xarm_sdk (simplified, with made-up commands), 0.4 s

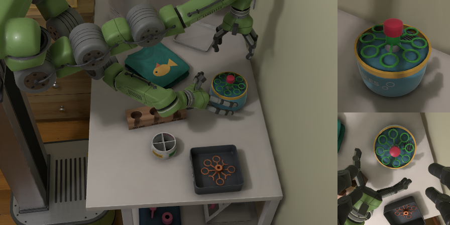R 705 -73 260, 0 0 -100, 90 -43 0, 90, tips 19 -53 146, 18 53 147, -18 53 147, -18 -53 147. L 659 -99 75, 78 45 -43, 50 -87 0, 126, tips 19 91 135, 18 -90 136, -18 -91 136, -18 90 136. Base. Camera 338 -1174 1350, 8 62 -78, 99 -13 1
right.set_servo_cartesian([704.7, -72.5, 260.1, 180.0, 0.1, 64.2])
right.set_gripper_position(606)
right.move_thumb(18.5, -52.9, 146.3)
right.move_index(18.4, 52.9, 146.8)
right.move_middle(-18.4, 52.8, 147.0)
right.move_ring(-18.4, -53.1, 146.9)
left.set_servo_cartesian([659.1, -99.3, 75.0, 179.9, -64.6, 30.1])
left.set_gripper_position(850)
left.move_thumb(18.5, 90.6, 135.4)
left.move_index(18.4, -90.4, 135.8)
left.move_middle(-18.4, -90.7, 135.8)
left.move_ring(-18.4, 90.5, 135.7)
base.move(0.0, 0.0, 0.0)

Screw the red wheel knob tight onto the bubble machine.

right.set_servo_cartesian([705.0, -72.5, 259.9, 180.0, 0.1, 64.2])
right.set_gripper_position(609)
right.move_index(18.4, 53.3, 146.8)
right.move_middle(-18.4, 53.2, 147.0)
right.move_ring(-18.4, -53.4, 146.9)
left.set_servo_cartesian([594.4, -137.5, 105.1, 180.1, -54.0, 30.3])
left.move_index(18.4, -90.5, 135.8)
left.move_middle(-18.4, -90.8, 135.7)
left.move_ring(-18.4, 90.6, 135.6)
